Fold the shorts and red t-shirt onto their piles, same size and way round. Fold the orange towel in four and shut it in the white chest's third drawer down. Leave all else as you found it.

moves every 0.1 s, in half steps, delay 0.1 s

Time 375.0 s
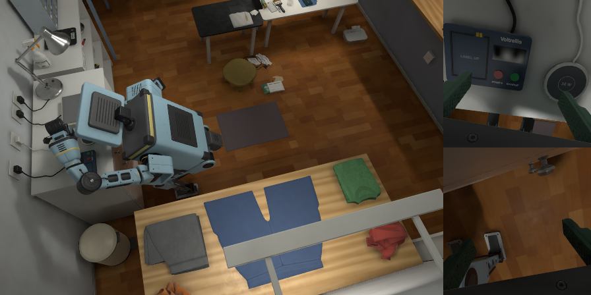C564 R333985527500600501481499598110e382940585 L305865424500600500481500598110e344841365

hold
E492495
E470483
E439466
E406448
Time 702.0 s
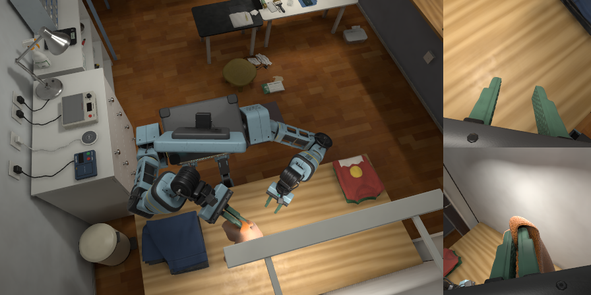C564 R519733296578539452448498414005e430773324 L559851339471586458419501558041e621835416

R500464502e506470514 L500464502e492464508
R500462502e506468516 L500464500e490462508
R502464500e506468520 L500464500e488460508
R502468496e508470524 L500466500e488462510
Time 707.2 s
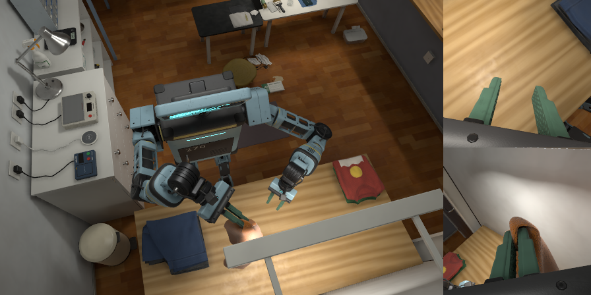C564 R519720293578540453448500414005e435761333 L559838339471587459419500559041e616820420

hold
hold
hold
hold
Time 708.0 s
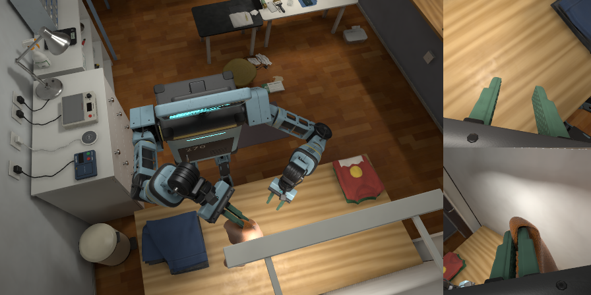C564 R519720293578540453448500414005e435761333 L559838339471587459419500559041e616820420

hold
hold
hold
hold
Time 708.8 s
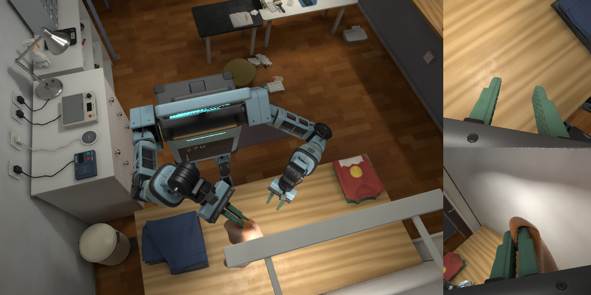C564 R519720293578540453448500414005e435761333 L559838339471587459419500559041e616820420

hold
hold
hold
hold
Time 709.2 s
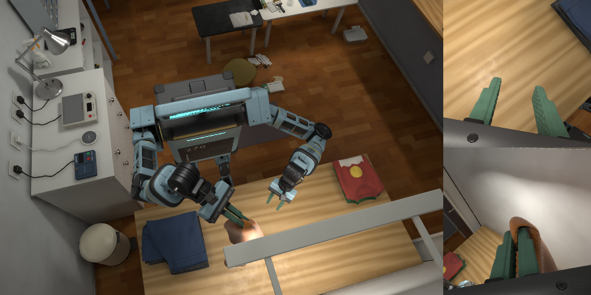C564 R519720293578540453448500414005e435761333 L559838339471587459419500559041e616820420

hold
hold
hold
hold
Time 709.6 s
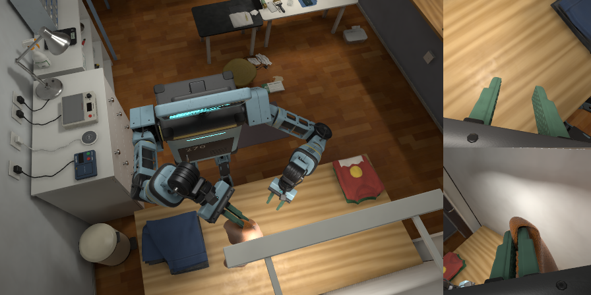C564 R519720293578540453448500414005e435761333 L559838339471587459419500559041e616820420

hold
hold
hold
hold
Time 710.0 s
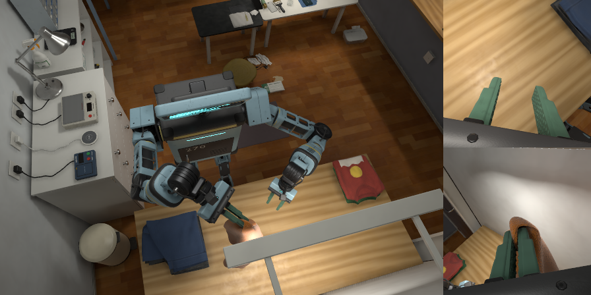C564 R519720293578540453448500414005e435761333 L559838339471587459419500559041e616820420

hold
hold
hold
hold
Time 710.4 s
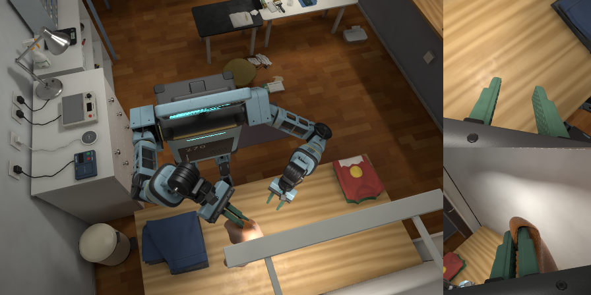C564 R519720293578540453448500414005e435761333 L559838339471587459419500559041e616820420

hold
hold
hold
hold
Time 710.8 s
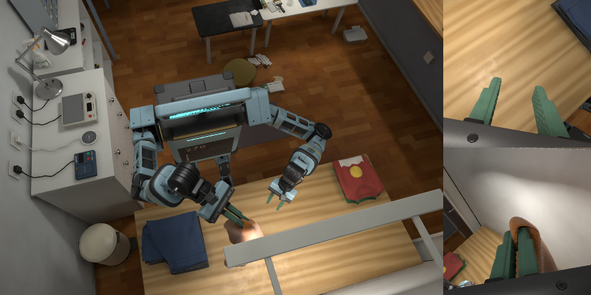C564 R519720293578540453448500414005e435761333 L559838339471587459419500559041e616820420

hold
hold
hold
hold
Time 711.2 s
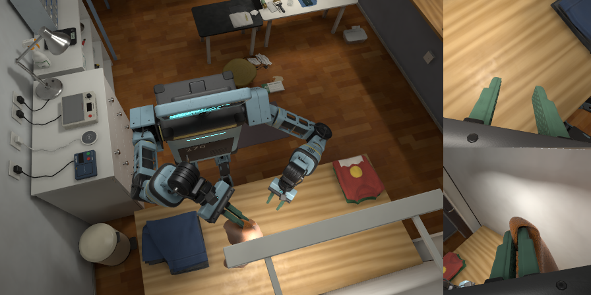C564 R519720293578540453448500414005e435761333 L559838339471587459419500559041e616820420

hold
L498502493497502505500
L497504487491506510500
L498506485488510514500
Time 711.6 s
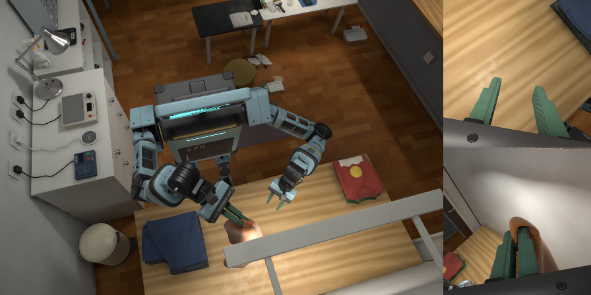C564 R519720293578540453448500414005e435761333 L559838339469586459419499559041e616820420

L496508483488510515500
L495508480487512519500
L495508478484512521503
L496508476482512520500
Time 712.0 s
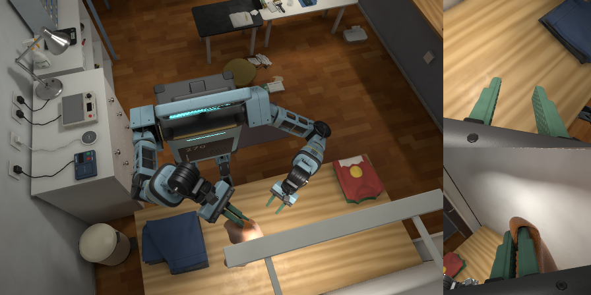C564 R519720293578540453448500414005e435761333 L558840335456577454424496565041e616822424

L494508476482514520500
L494508476482516522500
L494508474482514524500
L496506474481514526500
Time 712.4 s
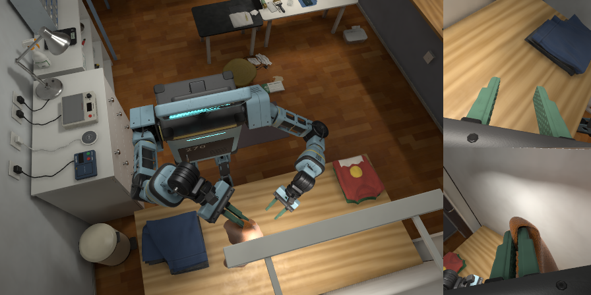C564 R519720293578540453448500414005e435761333 L557841330440563451433493574044e615827427

L494506474480516524503
L496506476480514524500
L496508476482514524503
L496508476482514522500
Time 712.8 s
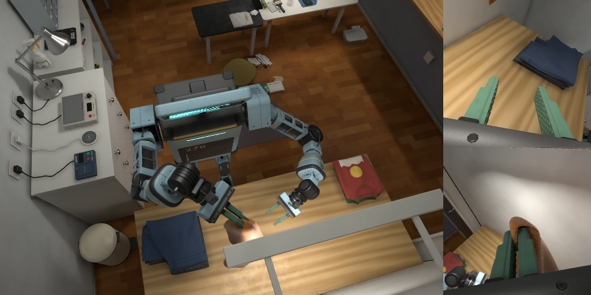C564 R519720293578540453448500414005e435761333 L556842324425543450442493581047e610836426

L495506478482514522500
L495506480482514522500
L497506481482514520500
L496504483485512517503
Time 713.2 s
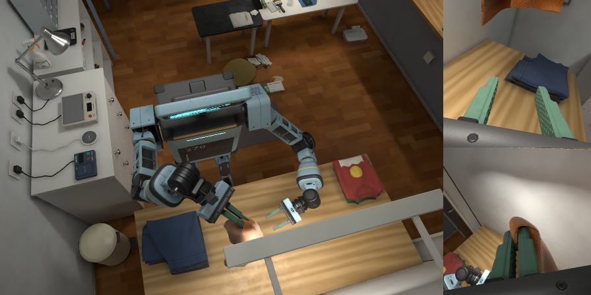C564 R519720293578541453448500414005e435761333 L555844320414523454452495588047e603845421

L498504485488510515500
L500504485488510514500
L499504487491508512500
L500500494494504507500
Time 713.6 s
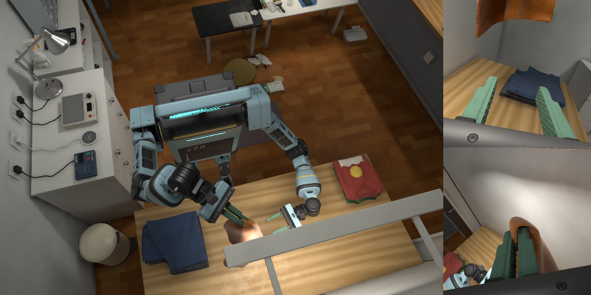C564 R519720293578540453448500414005e435761333 L555845316408507461460499592050e596850414

hold
hold
hold
hold
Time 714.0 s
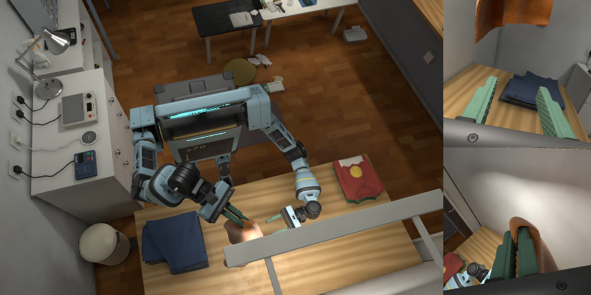C564 R519720293578540453448500414005e435761333 L555845315408504462462501593050e594850412

hold
hold
hold
hold
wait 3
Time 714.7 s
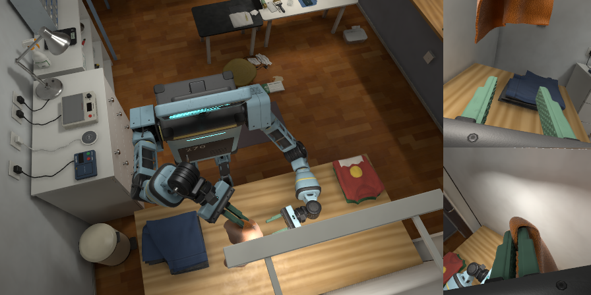C564 R519720293578540453448500414005e435761333 L555845315408504462462500592050e594850412

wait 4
R498500500500502500500 L496500501500498502500
R494500499500506500500 L492500500499496504500
R492502498500510500500 L487500501499496504500
R492502498500510500500 L487498501497496503500
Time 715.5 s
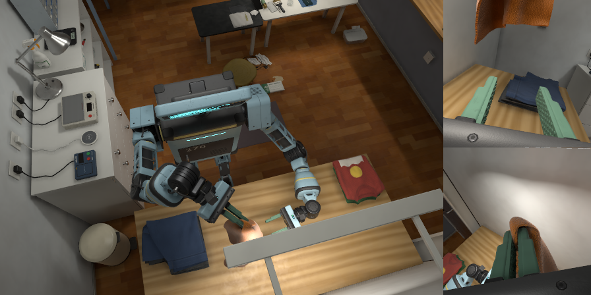C564 R519720293577541451447500415005e435761333 L554845315408502461461500592050e594851413

R492502498500510500500 L487498503497496503500
R492502498500512500500 L487498503497496503497
R490502498500512500500 L485498502497496503497
R490502498500512500500 L485498502497494505500
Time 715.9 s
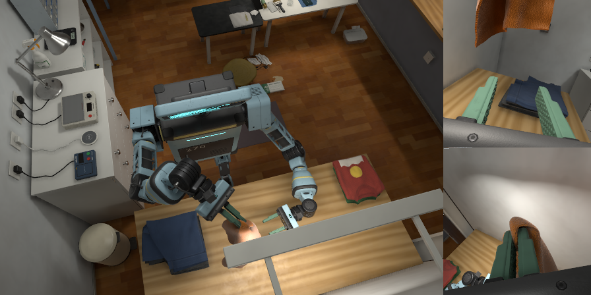C564 R517721293573541445440500420005e434761333 L551845316409499458458501591047e592853415

R490504498500514500500 L483498502497494505500
R490504498500514500500 L483498502497494505500
R490502498500516500500 L483498504497494505500
R488504497500516500500 L483498504497494505500
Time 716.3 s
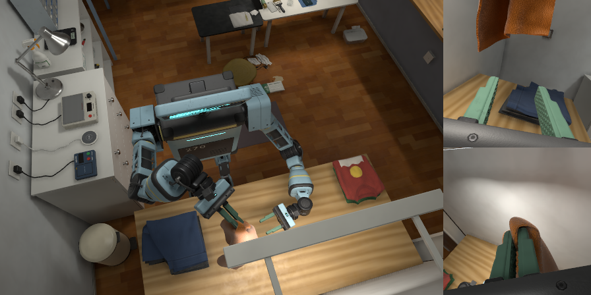C564 R515721292567541438432500426005e433761333 L548844316411495454454501589047e590856418

R488504497500516500500 L481498503497494505500
R486504497500516500500 L479498503495494505500e490512514
R486502497500516500500 L481498503495494505500
R486502497500518500500 L481498503496494507500
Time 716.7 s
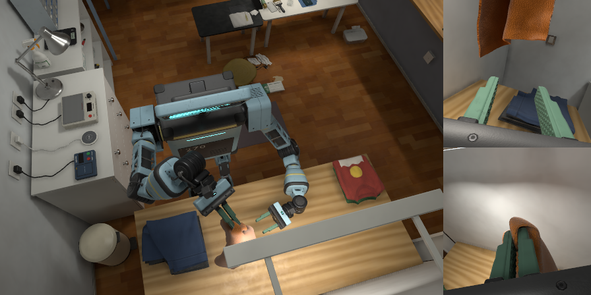C564 R513722291560541431424500435005e432760333 L544844317414490450450502587047e588859421

R488502499500518500500 L481498503496492507500
R488504499500518500500 L479498503497492505497
R486504499500518500500 L479496503495492505500
R486504499500518500500 L479496503494494507500
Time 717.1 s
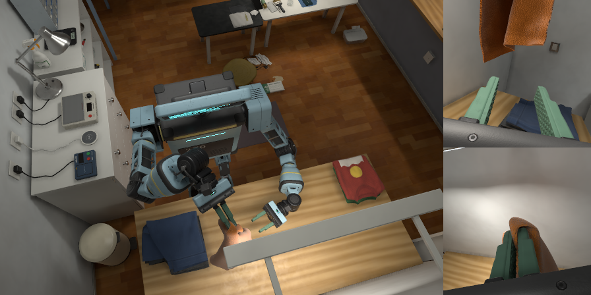C564 R510723291550541424416500445005e432759334 L540843318417485446445502584044e584862424

R486504497500518500500 L481498503496494507500
R486504499500518500500 L480498505497492505500
R486504499500518500500 L478498505497492505500
R486504499500518500500 L478498505494494507500
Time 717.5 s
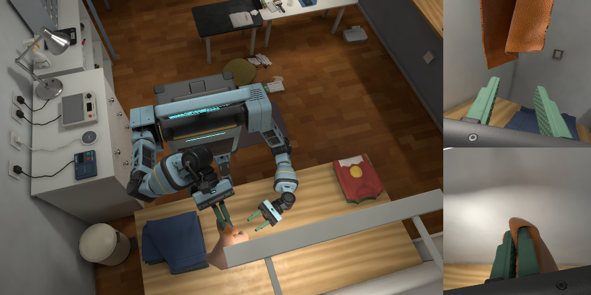C564 R507724290539541418410500457005e433758334 L535843318421480442441502580044e579866426

R486504499500518502500 L479498503494494507500
R486504499500518502500 L479498503496492507500
R486504499500518500500 L481496503497492505500
R488504499500518500500 L483498504497494505497
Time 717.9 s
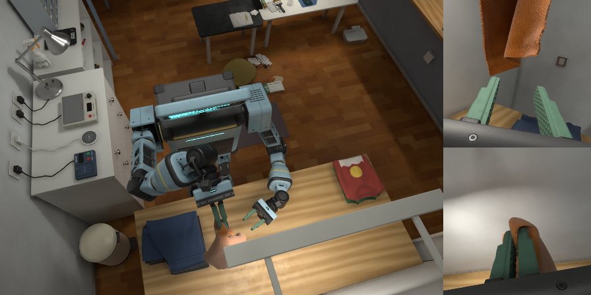C564 R504725290528541413405500469005e434756335 L531842319425474439436502577044e573869429

R488504499500518500500 L483496504497494505497
R488504499500516500500 L481498503497492505500
R486504499500516500500 L481498503497492505500
R486504499500516500500 L481496503495494505500
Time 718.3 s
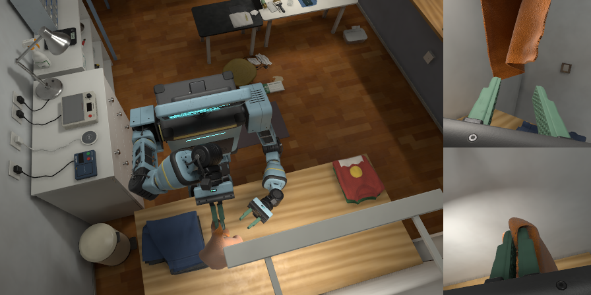C564 R501726290517541410402500482005e435755336 L527842320430469436432502574041e568872431

R488502499500514500500 L483498504495494505500
R490502499500514500500 L484498504497494505500e479506509
R490504499500514500500 L485498502497496505500
R489504501500514500500 L485498502497496505500
